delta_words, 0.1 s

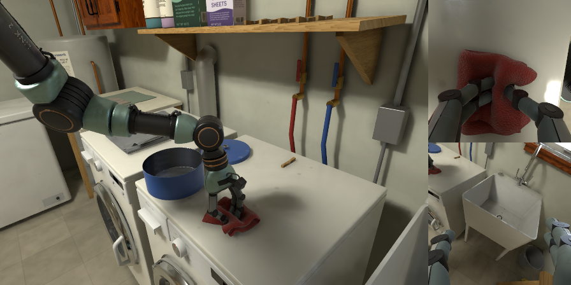R 159 175 -167, 51 53 67, 86 -35 -37, 126, tips 0 -75 146, 12 74 147, -12 74 147. L 9 466 526, 15 98 -9, -76 6 -65, 14, tips 0 15 145, 12 -15 147, -12 -18 146. Camera 492, -3 43 90, 100 6 0

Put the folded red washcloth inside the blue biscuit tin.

R right 0 L left 2 down 3 tipaway 0 close 14t500484493i500513495m500511496
